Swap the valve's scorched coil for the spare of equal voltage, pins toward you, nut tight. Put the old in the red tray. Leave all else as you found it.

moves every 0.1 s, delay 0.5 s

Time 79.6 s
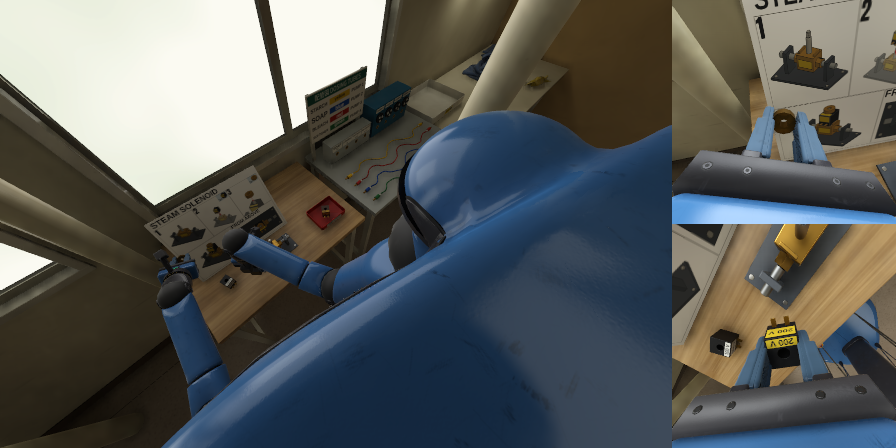C559 R428705326494600503599506491035e504651292 L367687328452555568587523544027e442654223

R507491521496551500500
R508492520496551499500
R508494519496551498500
R508496518497549498500
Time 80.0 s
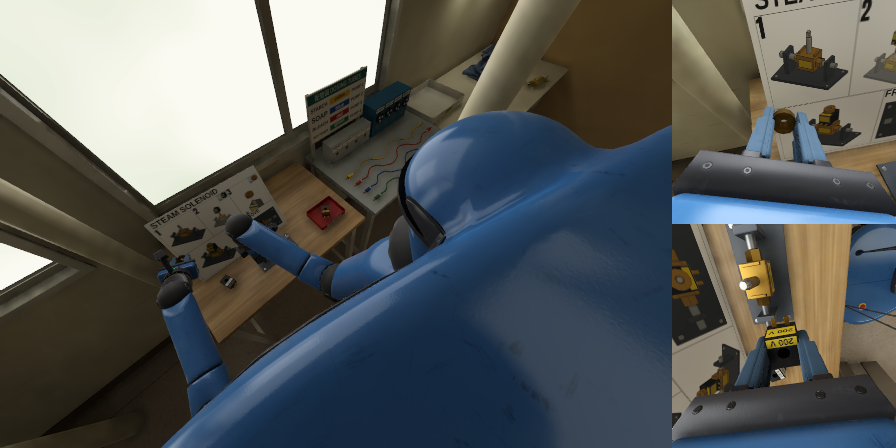C559 R430699336493600504564507423035e504650296 L367687328452555568587523544027e442654223

R507498516498542498500
R507502512498533498500
R504503506499520499500
R502503502499509499500
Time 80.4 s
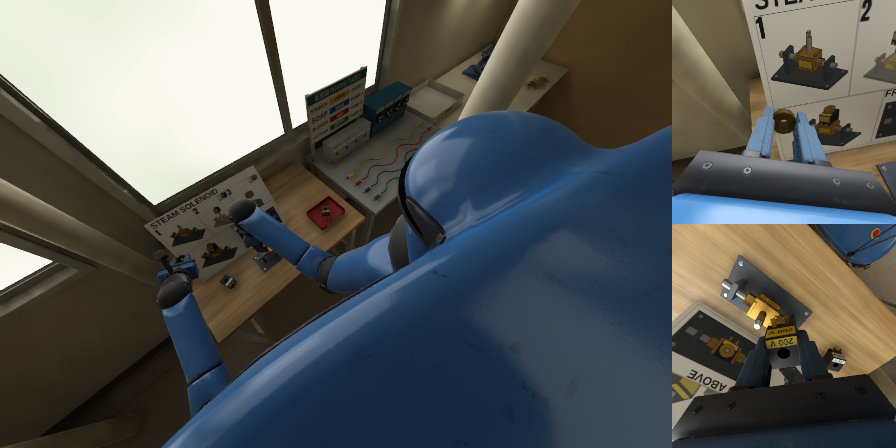C559 R433695345495600503491502400035e502649300 L368687328452555568587523544027e442654223

R501501501500503500500
R500500500500501500500
hold
hold
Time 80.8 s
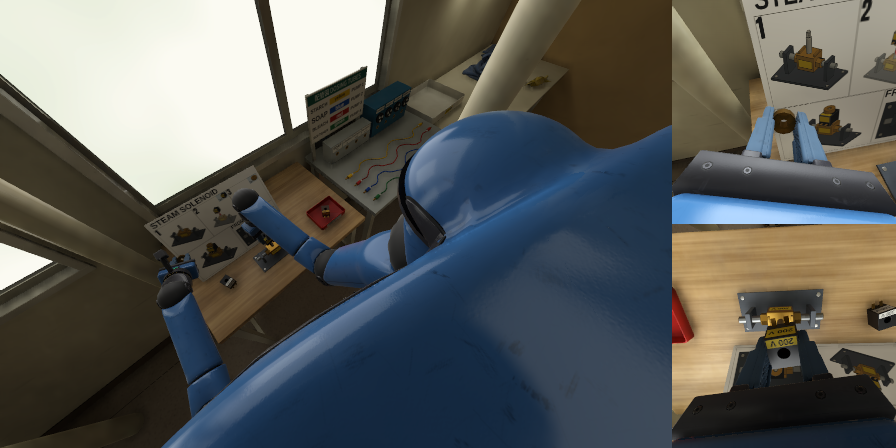C559 R436695352500600500434500425035e500647304 L368687328452555568587523544027e442654223

R501501500
R501504500
R501507500
R500509499
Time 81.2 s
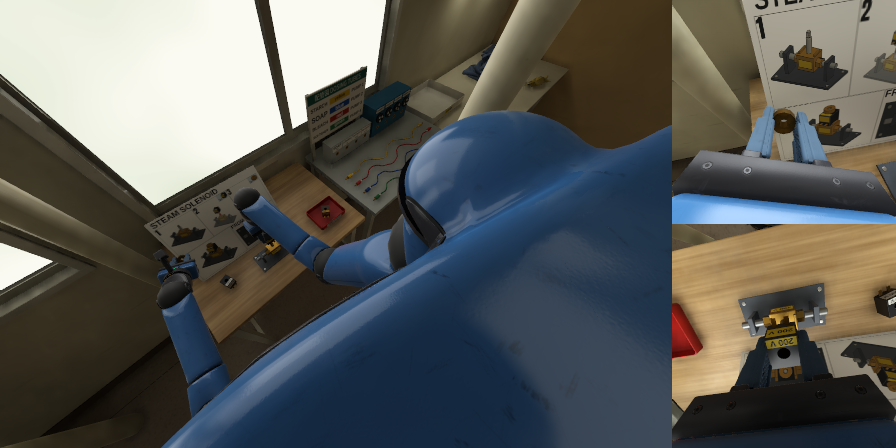C559 R436696353500600500427500431035e500647305 L368687328451555568587523544027e442654223

R500510499
R500510500
R500507500
R501505499
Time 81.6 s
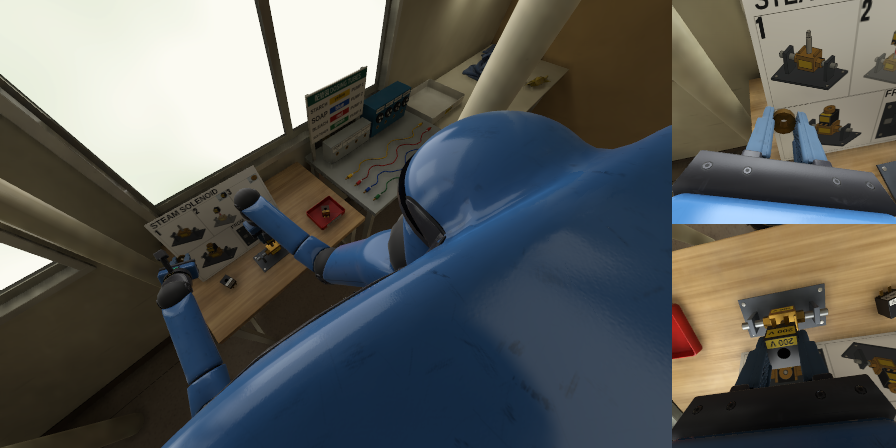C559 R437697353500600499428500431035e500647305 L368687328452555568587523544027e442654223

hold
hold
hold
hold
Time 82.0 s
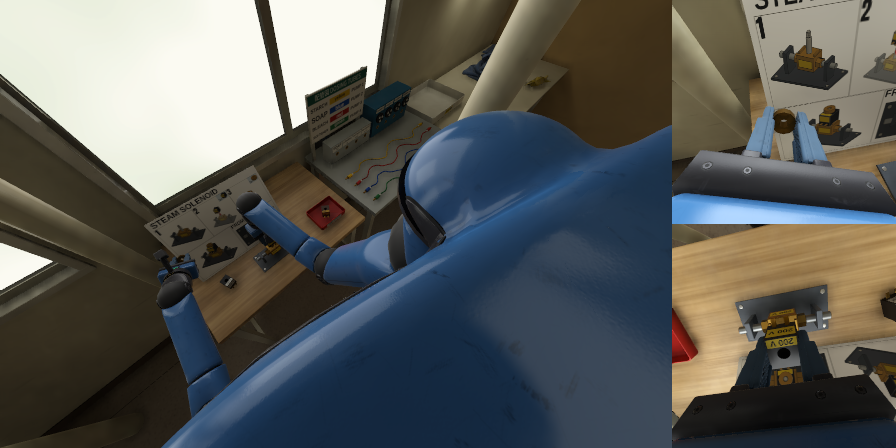C559 R436701353500600500428500431035e500647305 L368687328451555568587523544027e442654223

R500504500
R500509500
R500510500
R501511499
R501510499
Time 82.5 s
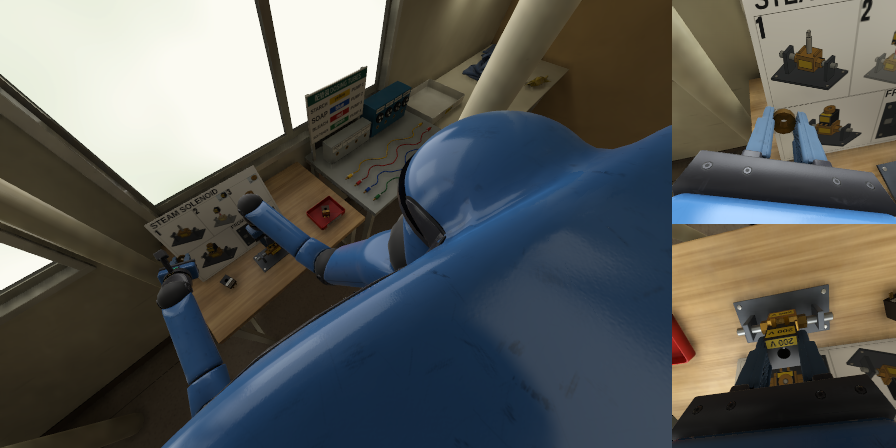C559 R437703353500600500428500431035e500647305 L368687328452555568587523544027e442654223

R500508499
R500504500
R500502500
hold
